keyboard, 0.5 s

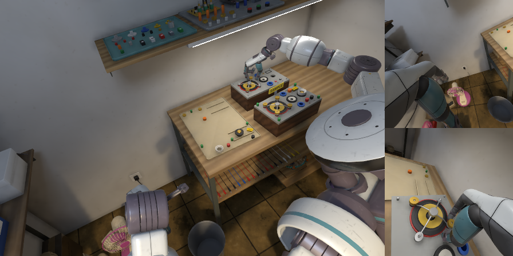R 267 804 1241, 0 100 0, -94 0 34, 17, tips 21 33 153, 23 86 155, 9 54 93. L -231 651 306, 0 100 0, 69 0 -72, 119, tips 21 14 152, 30 -130 154, 6 -130 154. Base. Camera 944, -11 69 72, 99 16 0

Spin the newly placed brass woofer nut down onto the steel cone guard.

R> a14 r1 w25 x2
